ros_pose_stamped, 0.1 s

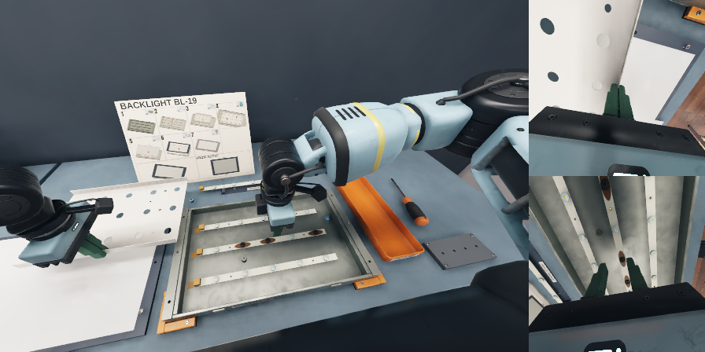R 407 -81 87, 1 0 -100, -100 0 -1, 34. L 412 330 84, 1 -1 -100, -100 0 -1, 1. Base. Head -10 45. Camera 182 -14 492, 70 -13 -70, -18 -98 0
right_pose: {position: {x: 0.4067, y: -0.0813, z: 0.0874}, orientation: {x: -0.705, y: 0.709, z: -0.003, w: 0.003}}
right_gripper: {position: 0.0342}
left_pose: {position: {x: 0.4118, y: 0.3299, z: 0.0839}, orientation: {x: -0.707, y: 0.707, z: -0.005, w: 0.000}}
left_gripper: {position: 0.0006}
base: {forward: 0.0000, left: 0.0000, turn_left: 0.000}
head: {pan: -0.178, tilt: 0.780}

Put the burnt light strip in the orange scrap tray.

right_pose: {position: {x: 0.4018, y: -0.0521, z: 0.0864}, orientation: {x: -0.706, y: 0.709, z: -0.002, w: 0.006}}
left_pose: {position: {x: 0.4124, y: 0.3342, z: 0.0850}, orientation: {x: -0.708, y: 0.706, z: -0.004, w: 0.004}}
left_gripper: {position: 0.0004}
base: {forward: 0.0000, left: -0.0001, turn_left: 0.000}
